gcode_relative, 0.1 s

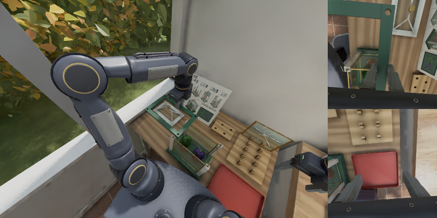R 311 -341 284, 0 0 -100, -25 -97 0, 80. L 406 148 314, 0 0 -100, 96 -27 0, 19. Base. Camera 39 36 739, 56 31 -77, 48 -88 0

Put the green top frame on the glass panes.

T2 G91 G1 X-3.6 Y-22.5 Z2.5 A0.0 B0.0 C0.0 S0.5
